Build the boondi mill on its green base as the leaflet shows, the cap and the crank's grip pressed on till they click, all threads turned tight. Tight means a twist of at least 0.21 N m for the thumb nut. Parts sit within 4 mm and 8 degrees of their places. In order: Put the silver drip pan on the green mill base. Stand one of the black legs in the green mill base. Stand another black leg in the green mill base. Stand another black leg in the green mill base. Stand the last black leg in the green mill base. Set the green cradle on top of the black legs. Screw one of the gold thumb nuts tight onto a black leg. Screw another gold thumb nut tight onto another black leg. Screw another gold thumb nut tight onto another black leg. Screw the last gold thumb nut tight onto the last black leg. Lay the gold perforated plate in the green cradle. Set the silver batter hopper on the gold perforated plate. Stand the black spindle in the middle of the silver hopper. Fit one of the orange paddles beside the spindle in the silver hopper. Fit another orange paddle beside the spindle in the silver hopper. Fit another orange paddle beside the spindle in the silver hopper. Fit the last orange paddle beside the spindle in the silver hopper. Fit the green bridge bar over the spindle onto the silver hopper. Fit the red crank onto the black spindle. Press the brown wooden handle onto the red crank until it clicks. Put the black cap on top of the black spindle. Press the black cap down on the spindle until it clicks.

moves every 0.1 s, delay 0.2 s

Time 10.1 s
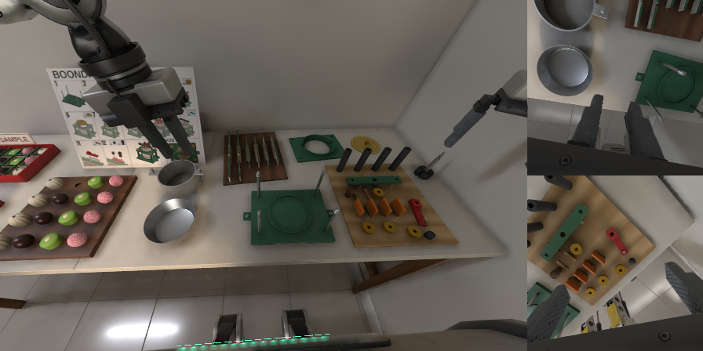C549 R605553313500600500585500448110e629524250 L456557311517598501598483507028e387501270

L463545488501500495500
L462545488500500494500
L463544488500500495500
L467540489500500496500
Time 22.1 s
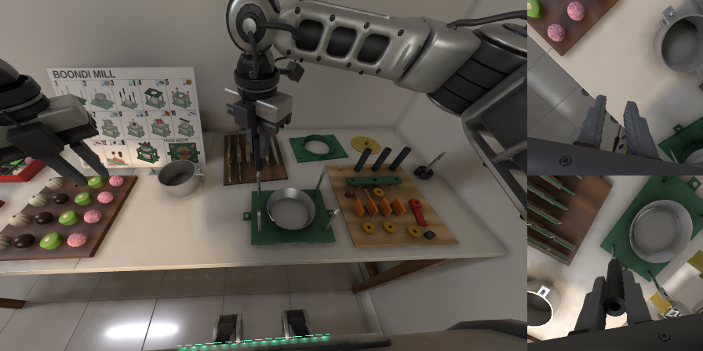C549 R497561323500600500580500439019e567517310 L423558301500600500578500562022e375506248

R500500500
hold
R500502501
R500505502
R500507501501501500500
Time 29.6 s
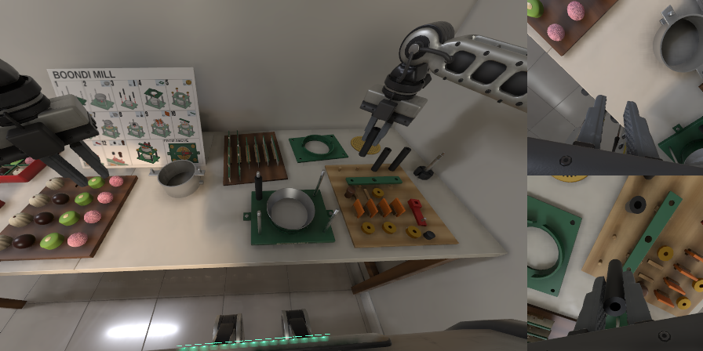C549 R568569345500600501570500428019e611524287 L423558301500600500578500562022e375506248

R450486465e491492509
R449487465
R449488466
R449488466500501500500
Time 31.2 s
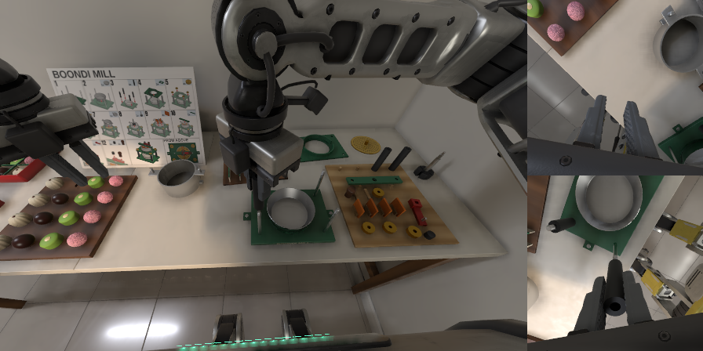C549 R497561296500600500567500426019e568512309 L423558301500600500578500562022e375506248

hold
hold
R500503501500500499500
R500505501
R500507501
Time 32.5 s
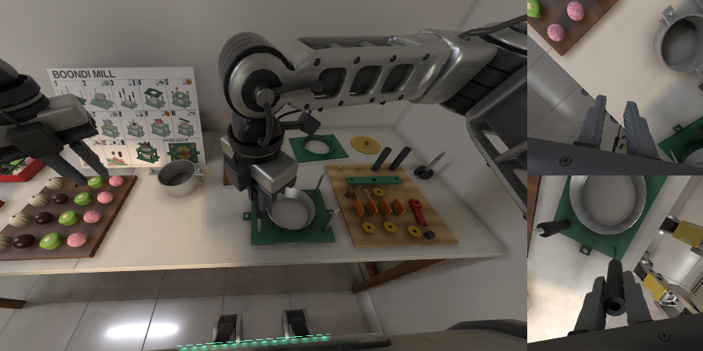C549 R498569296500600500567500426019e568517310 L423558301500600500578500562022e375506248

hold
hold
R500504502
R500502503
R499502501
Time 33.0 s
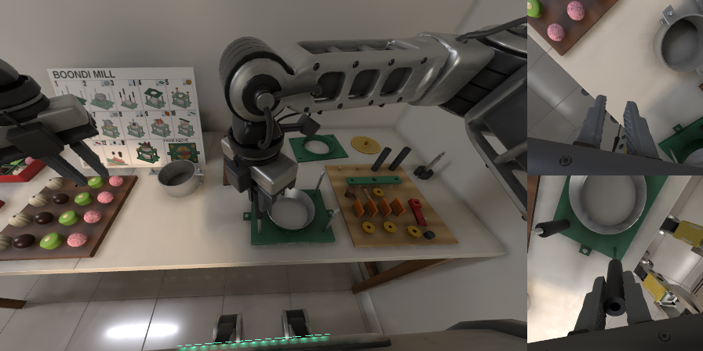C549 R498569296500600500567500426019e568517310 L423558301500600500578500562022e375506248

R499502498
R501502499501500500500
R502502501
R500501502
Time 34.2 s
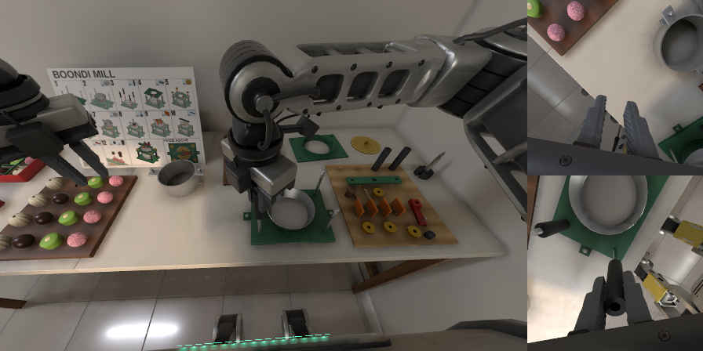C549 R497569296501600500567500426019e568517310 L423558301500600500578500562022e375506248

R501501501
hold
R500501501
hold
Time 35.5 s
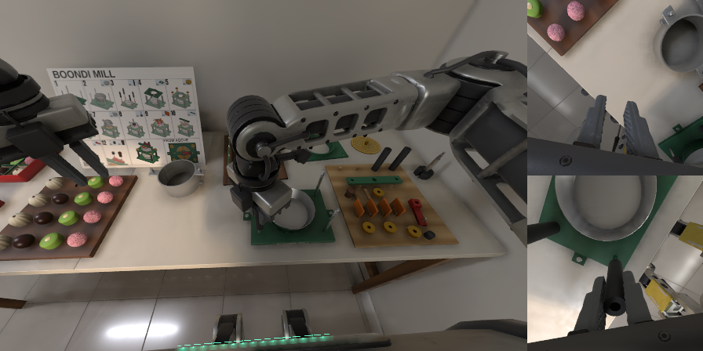C549 R498586296501600500567500426019e568526311 L423558301500600500578500562022e375506248

R500513500500500500514e499503500
R500505500
hold
hold
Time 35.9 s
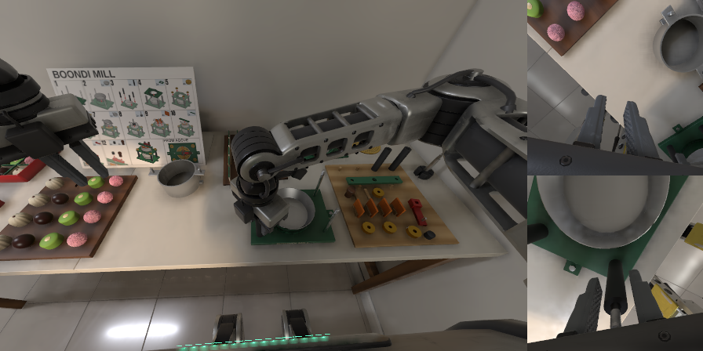C549 R498593296501600500567500426033e567529311 L423558301500600500578500562022e375506248

R500498500
R500491500
R500481500
R500465500
R501451501
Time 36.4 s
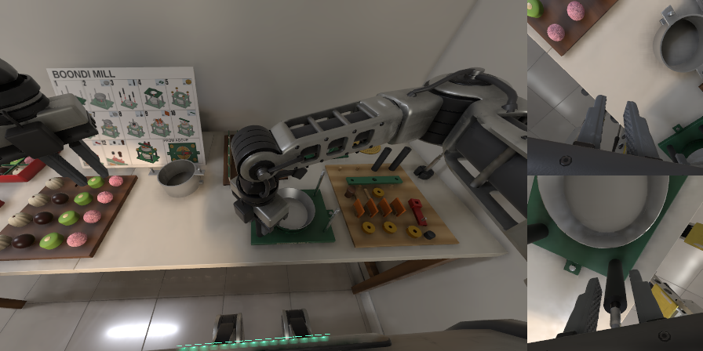C549 R498590296501600500567500426033e568527311 L423558301500600500578500562022e375506248

R506444503
R514446508500500500505
R529461517
R542479525
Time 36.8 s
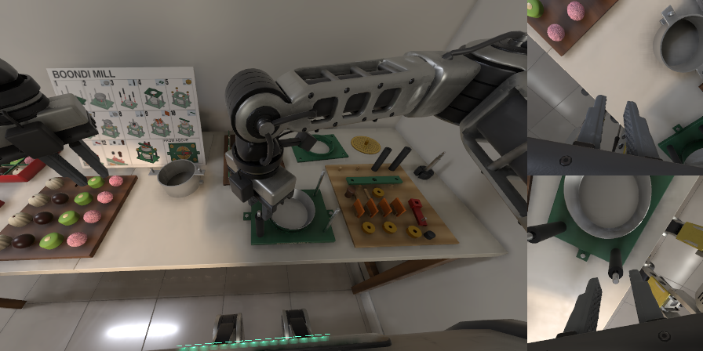C549 R499569297500600501567500426033e571515309 L423558301500600500578500562022e375506248

R551496529500499500500
R554507531
R554511532
R554511532e539508474
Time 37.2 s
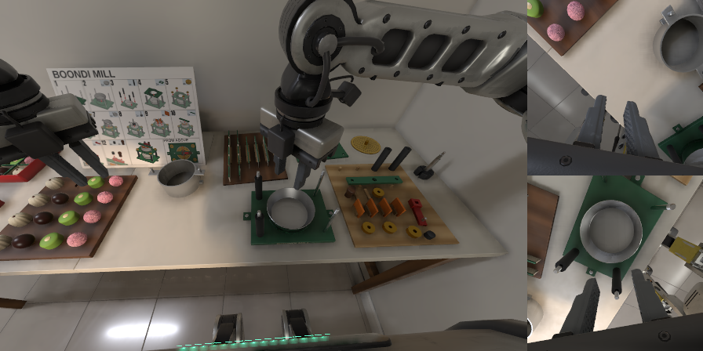C549 R518562308500600501568501427038e592517302 L423558301500600500578500562022e375506248

R554511532500499499500
R554511532
R555512532
R555511533500499500500
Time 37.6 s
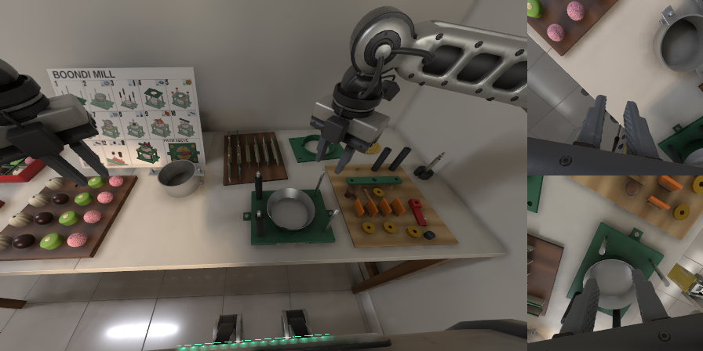C549 R541567322500600500569500427038e607521290 L423558301500600500578500562022e375506248

R554511532
R553510532
R553511532
R553510532
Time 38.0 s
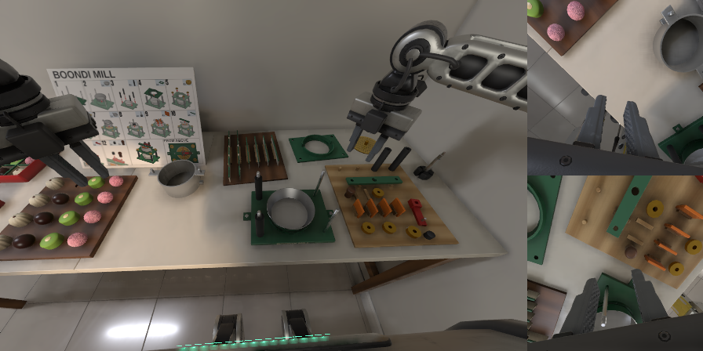C549 R565572336500600500569500428038e614524283 L423558301500600500578500562022e375506248

R549509529500499500500
R541508525e497499504 Le500500500
R528506519
R516503512
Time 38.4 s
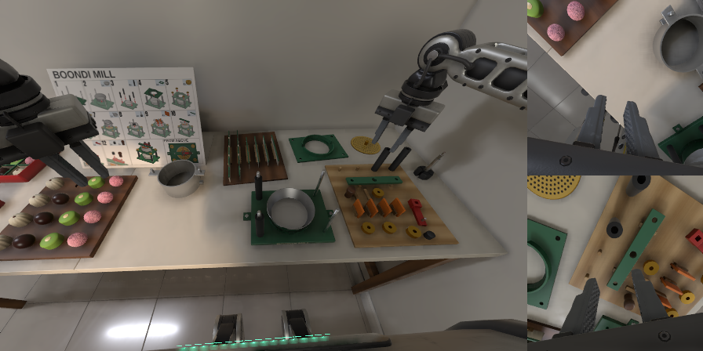C549 R587576349499600499570500428038e614525283 L423558301500600500578500562022e375506248

R506501505
R501500502
hold
hold
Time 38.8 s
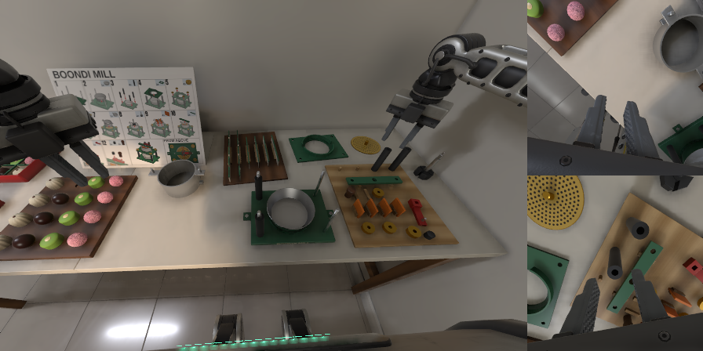C549 R593577353500600500570500428038e614525284 L423558301500600500578500562022e375506248

R499509500
R500518500
R500527499
R500531500
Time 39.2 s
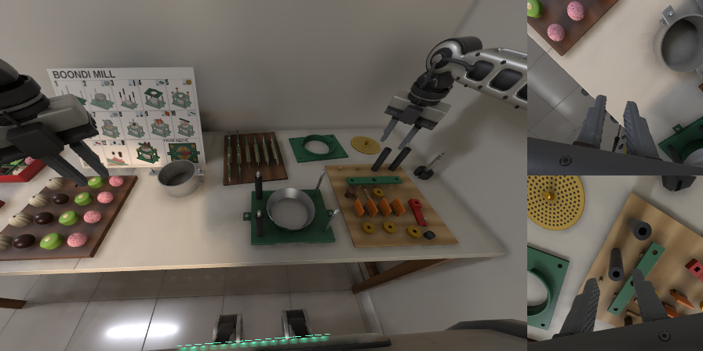C549 R593581353500600500570500428038e614527284 L423558301500600500578500562022e375506248

R500528500
R500520500
R500512500
R500505500501500500462
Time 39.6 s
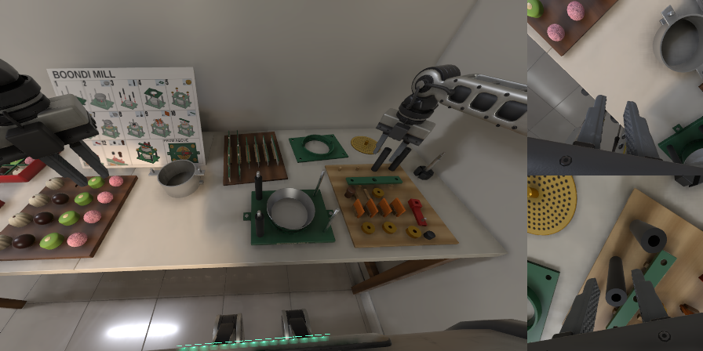C549 R593592353500600500570500428038e613530284 L423558301500600500578500562022e375506248

R500502500
hold
hold
R500499500
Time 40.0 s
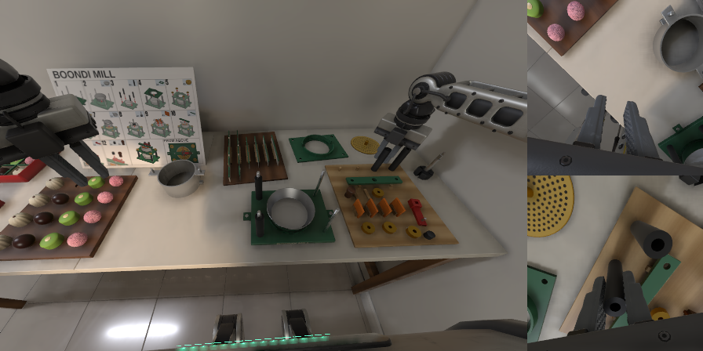C549 R593594353500600500570500428019e613531284 L423558301500600500578500562022e375506248

R500493500
R500486500
R498480499
R494477497
R479475490
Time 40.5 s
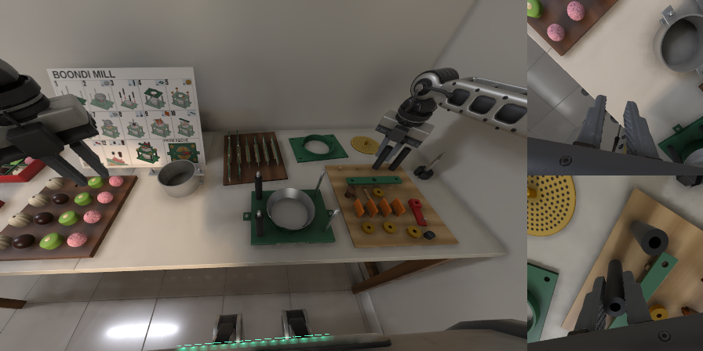C549 R593590353500600500570500428019e614529283 L423558301500600500578500562022e375506248

R463475482
R452475477
R448475474499501500500e497489505 Le500500500
R446475473
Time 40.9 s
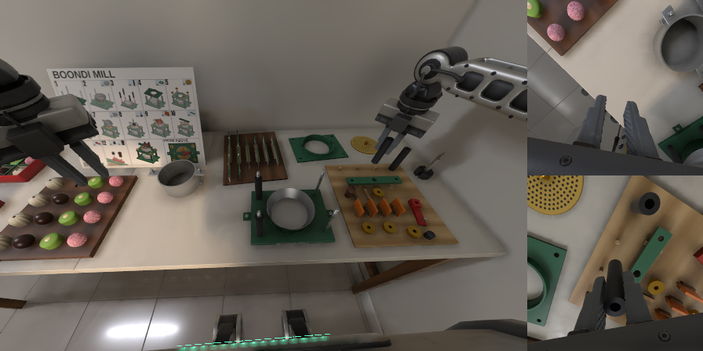C549 R582579347500600501570501428019e615526283 L423558301500600500578500562022e375506248

R445474473499501500500
R445474473
R446475474500501501500
R451479476
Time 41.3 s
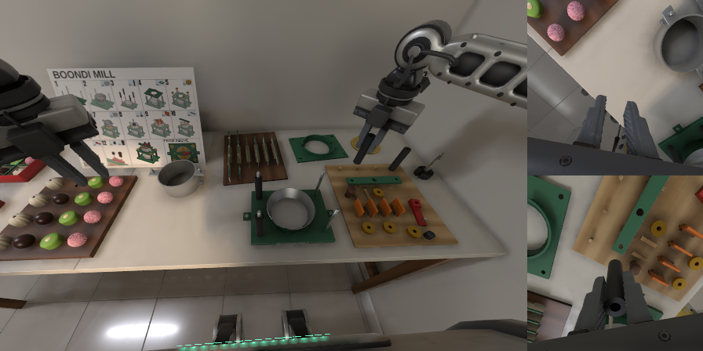C549 R559568336501600500569500427019e610522288 L423558301500600500578500562022e375506248

R459484480499501500500
R473495487499501500500
R486504493
R495505497e498497501
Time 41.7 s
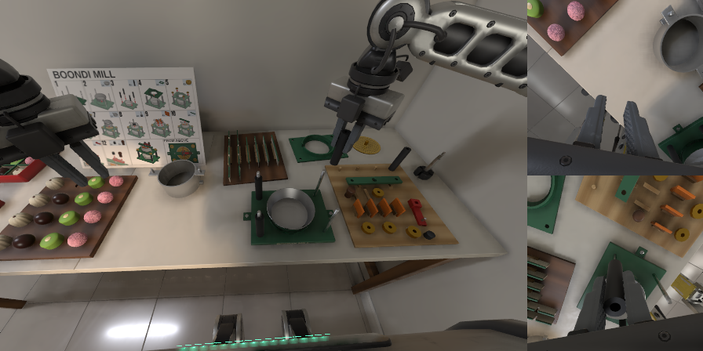C549 R540560326501600500568500427019e602519295 L423558301500600500578500562022e375506248

Re501497499
hold
hold
R500503500
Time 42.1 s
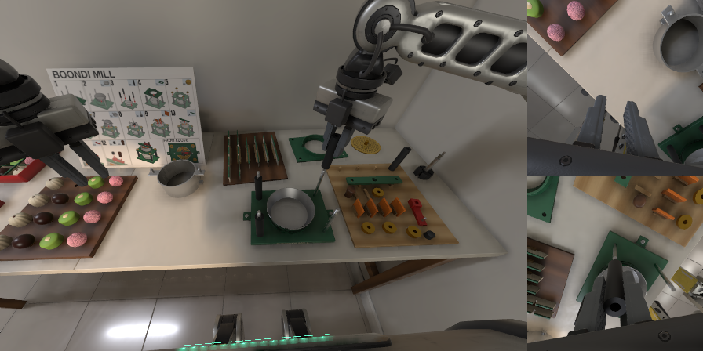C549 R537561325500600500568500426019e602518295 L423558301500600500578500562022e375506248

R500506500
R500507500
R500507501
R500507501
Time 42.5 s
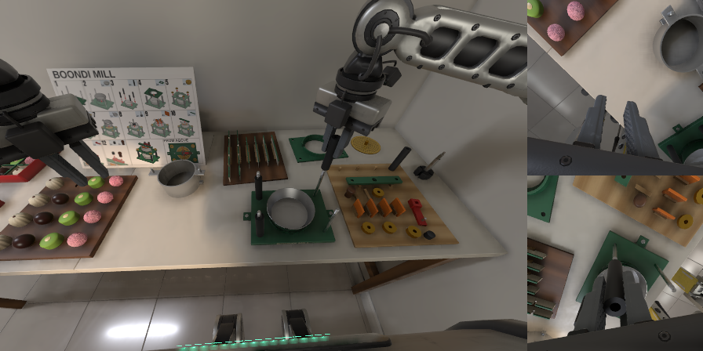C549 R537563325500600500568500426019e602519295 L423558301500600500578500562022e375506248

R500508500
R500509500
R500509500
R500508500
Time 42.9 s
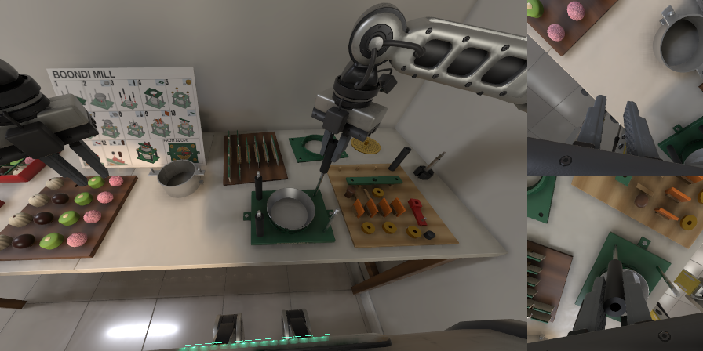C549 R537566325500600500568500426019e602520295 L423558301500600500578500562022e375506248

R500507500501500500500
R500505500
hold
hold
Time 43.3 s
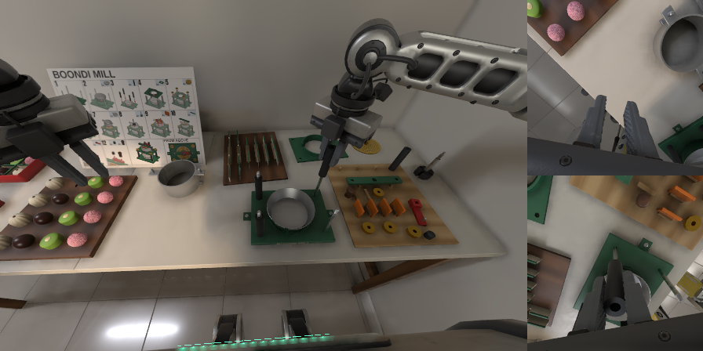C549 R537570325500600501568500426019e603522295 L423558301500600500578500562022e375506248

hold
R500508500
R500519500
R500532500
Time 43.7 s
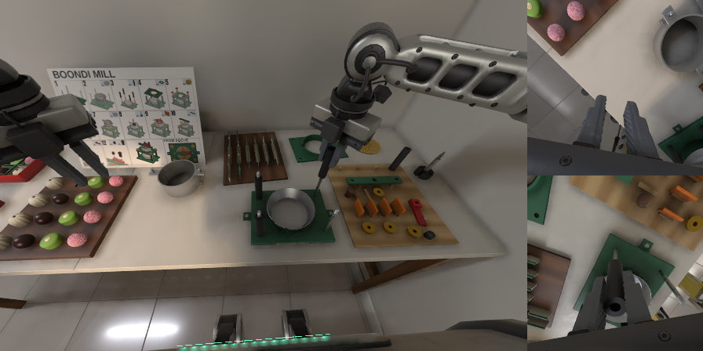C549 R537571325500600501568500426019e603522295 L423558301500600500578500562022e375506248

R500539500
R500538500
R500532500
R500522500
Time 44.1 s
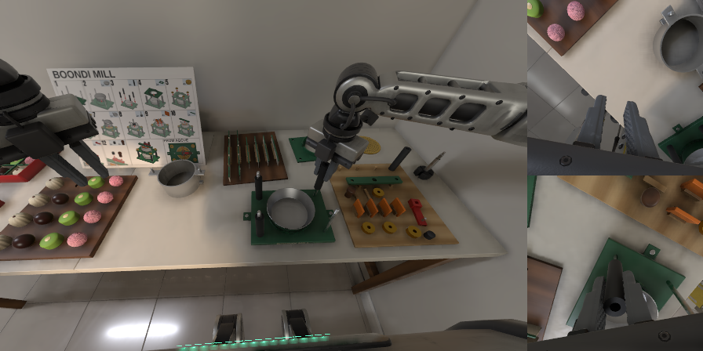C549 R537586325500600500568500426019e603529295 L423558301500600500578500562022e375506248

R500513500500500500514
hold
R500501500
hold
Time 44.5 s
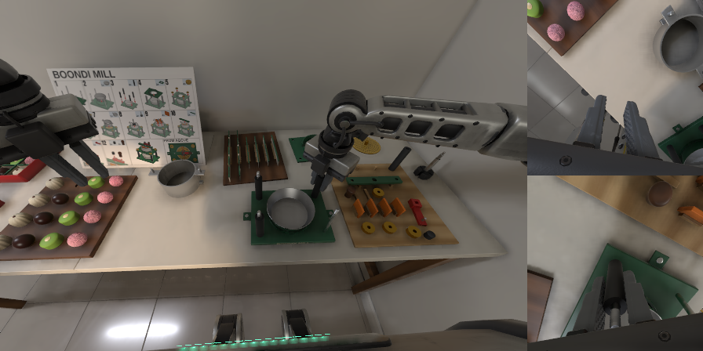C549 R537593325500600500568500426033e603532295 L423558301500600500578500562022e375506248

R500498500
R500491500
R500480500
R500462500e500481501
R502449500e501475500 Le500500500
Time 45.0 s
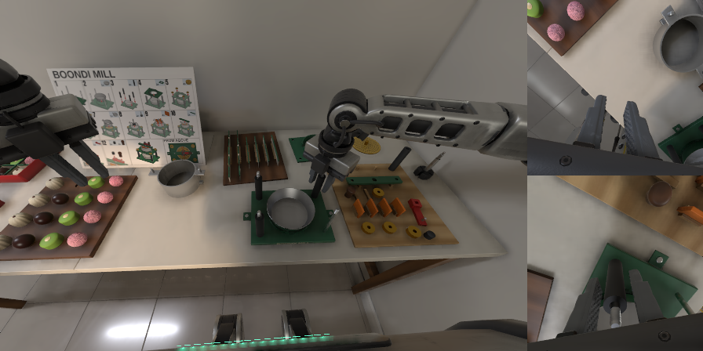C549 R537590325500600500568500426033e603530295 L423558301500600500578500562022e375506248

R511445504
R523452509499500500505
R540472516
R553492521500499500500
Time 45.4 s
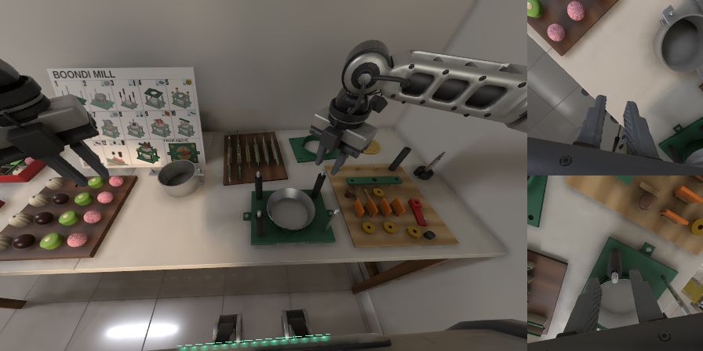C549 R541569326500600501568500426033e605521293 L423558301500600500578500562022e375506248

R559506524
R560512524
R560515524500499499500
R560515524
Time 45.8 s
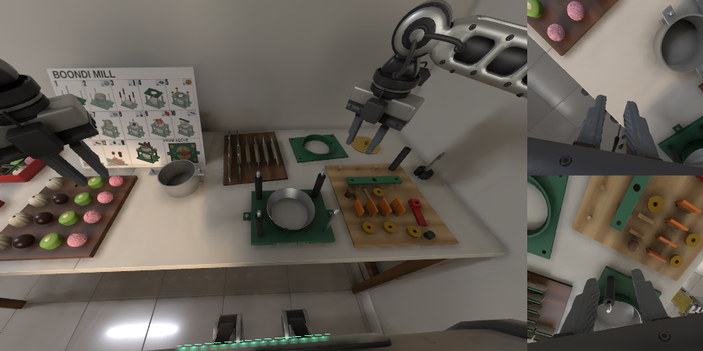C549 R563566335500600500568500427038e614523283 L423558301500600500578500562022e375506248

R560514524500499500500e506502491
R559514523e503502496
R555513522501499499500e499502502
R547512519e497502505
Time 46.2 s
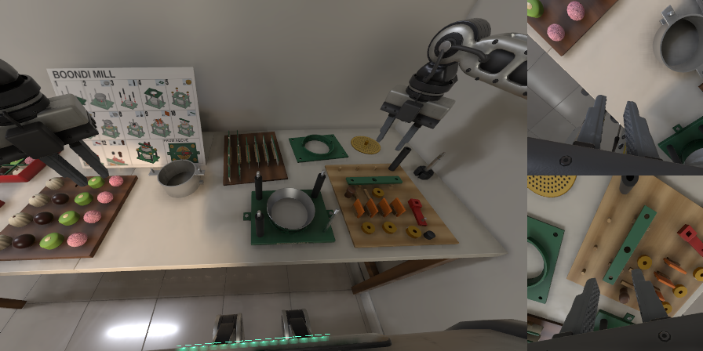C549 R589572346499600499569500428038e617524280 L423558301500600500578500562022e375506248

R533508514
R520505509
R509502505500499500500
hold
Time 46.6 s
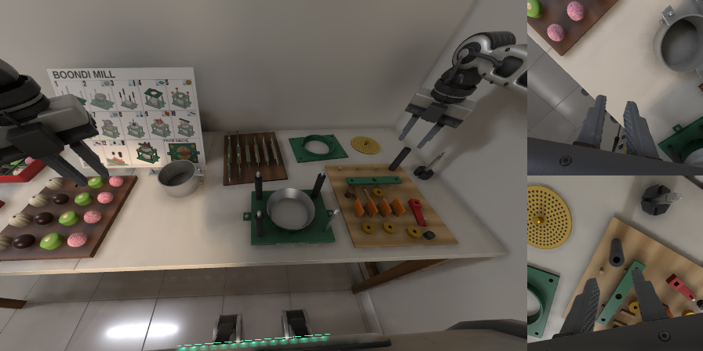C549 R607577353500600500570500428038e616525281 L423558301500600500578500562022e375506248

hold
hold
R500509500
R500519500
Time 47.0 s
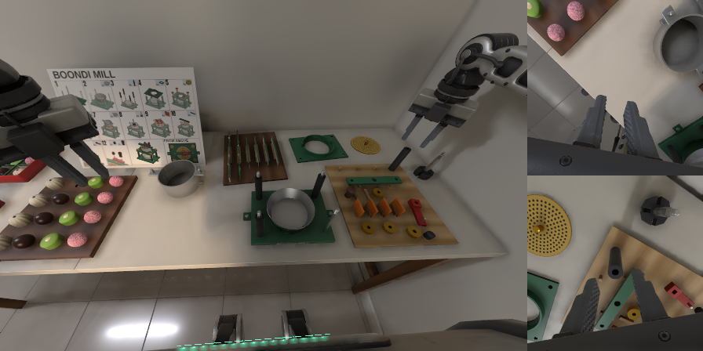C549 R608577354500600500570500429038e615525282 L423558301500600500578500562022e375506248

R500528500
R500531500
R500528500
R500520500
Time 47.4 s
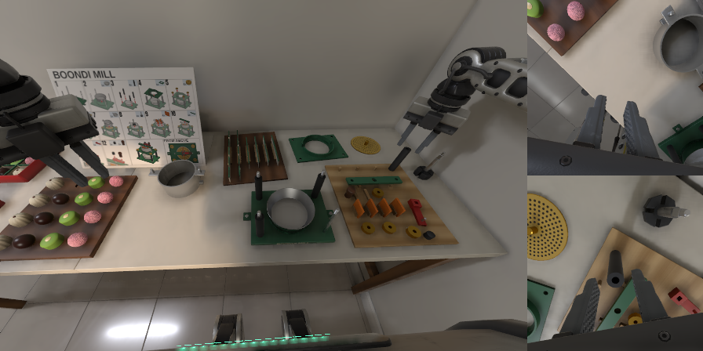C549 R608586354500600500570500429038e615529282 L423558301500600500578500562022e375506248

R500512500
R500506500500500500462
hold
hold
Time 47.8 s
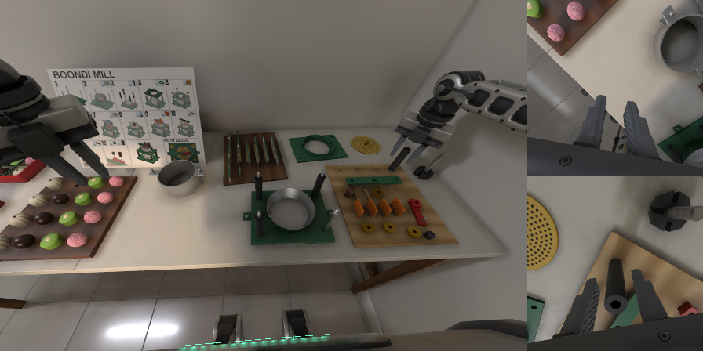C549 R608594354500600500570500429038e615531282 L423558301500600500578500562022e375506248

hold
R500499500
R500493500
R500487500
R499481499
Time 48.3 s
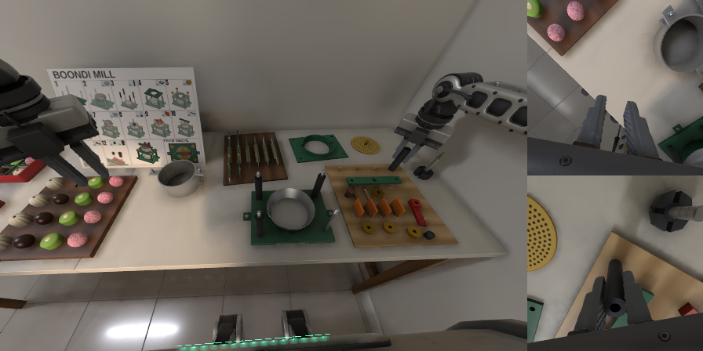C549 R608594353500600500570500429019e615531282 L423558301500600500578500562022e375506248

R496478496
R484478487
R470481477500501500500
R460482468
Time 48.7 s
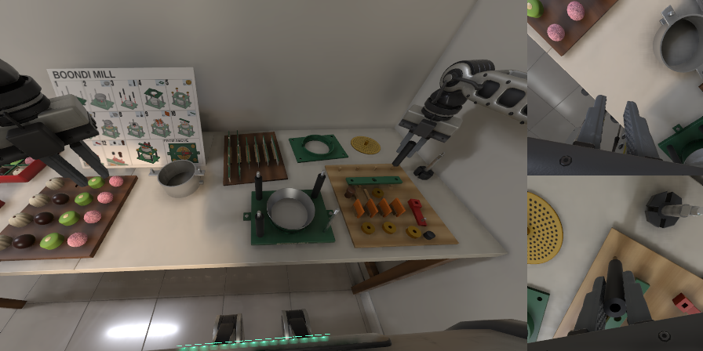C549 R607585352500600500570500429019e617528280 L423558301500600500578500562022e375506248

R454483463
R451482462
R451482461499501500500
R451483461e501493496
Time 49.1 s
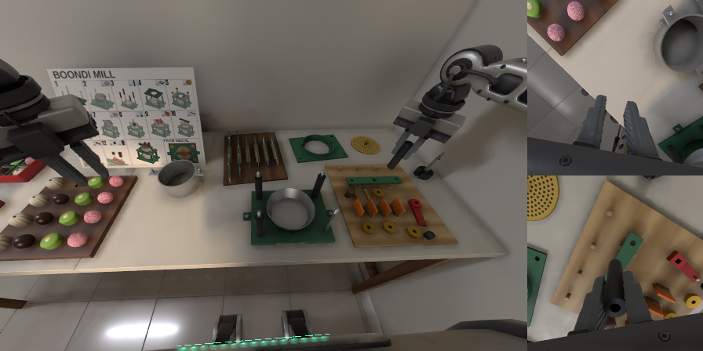C549 R589578338500600501570500428019e621526273 L423558301500600500578500562022e375506248

R451483461500501501500e498492502
R451482461e496493507
R451483461499501501500e491492514
R450482461
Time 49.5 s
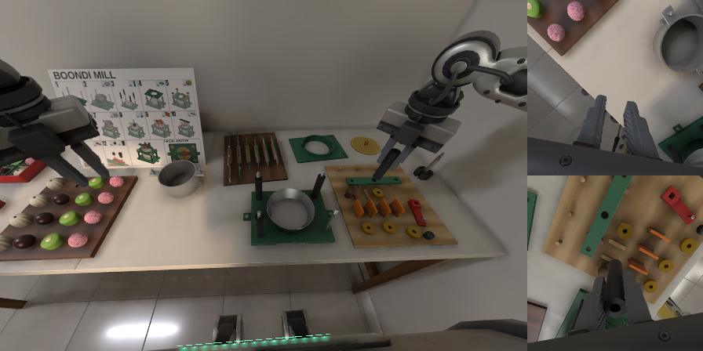C549 R569570322501600501569500427019e621523273 L423558301500600500578500562022e375506248

R451483462499501500500
R456485465
R463488470
R474496480
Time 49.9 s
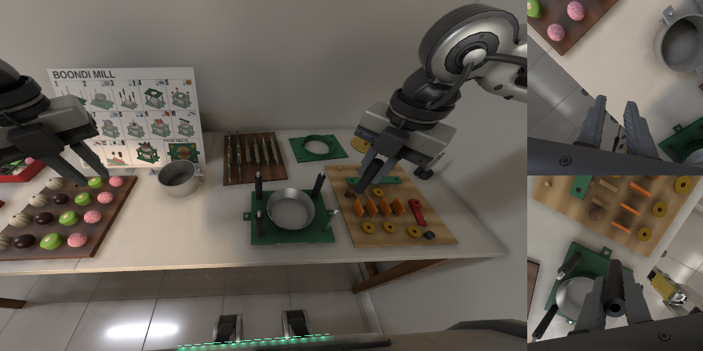C549 R548562305501600501568500427019e614519283 L423558301500600500578500562022e375506248

R485504489
R494505495
R498502499
hold
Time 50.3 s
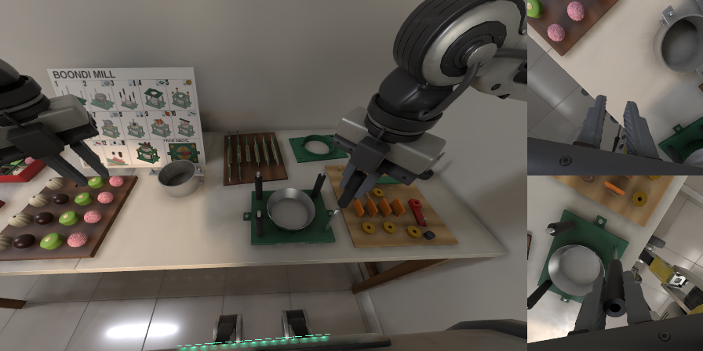C549 R539562297501600500568500426019e609518288 L423558301500600500578500562022e375506248

hold
R500502501
R500505501500501501500
R500507500
R500508500500500500500
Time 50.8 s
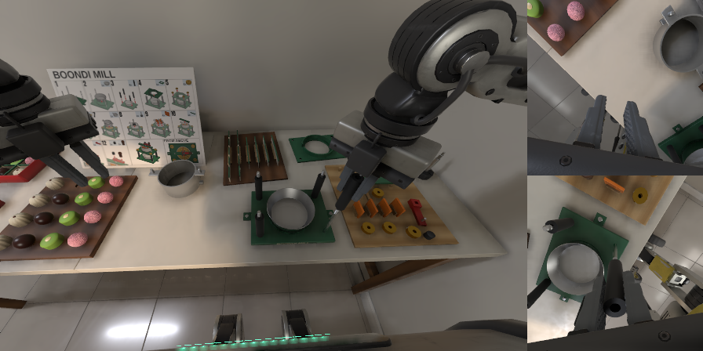C549 R539562298500600500568500426019e609518288 L423558301500600500578500562022e375506248

R500508500
R500507500
R500508500
R500509500
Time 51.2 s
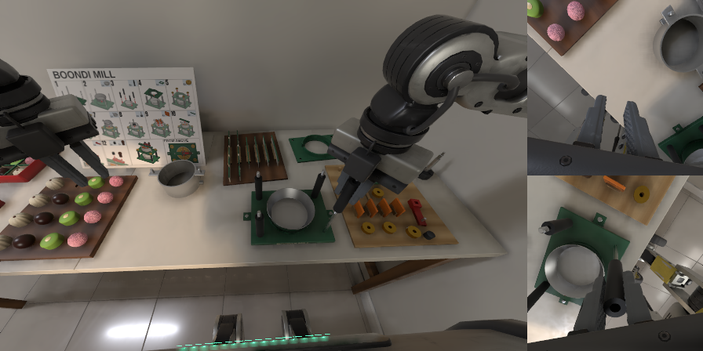C549 R539566298500600500567500426019e610520288 L423558301500600500578500562022e375506248

R500509500
R500507500e499501500
R500505500e501498499
hold
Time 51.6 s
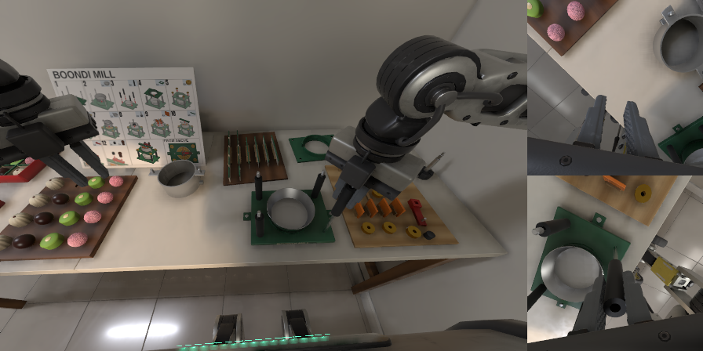C549 R538569298500600500567500426019e610521288 L423558301500600500578500562022e375506248

hold
hold
R500503501
R500502502
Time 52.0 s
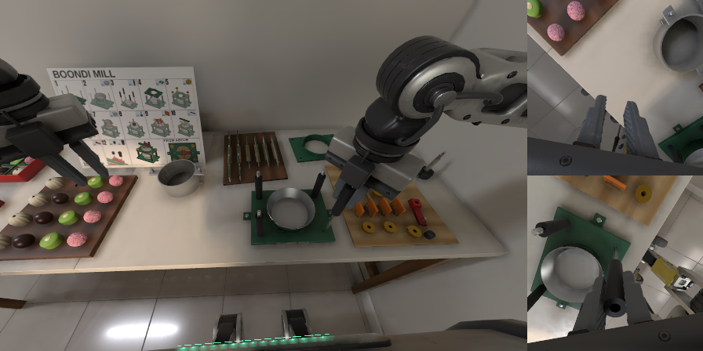C549 R539569298500600500567500426019e610520288 L423557301500600500578500562022e375506248

R499501500
R499501498
R500502499
R502502501
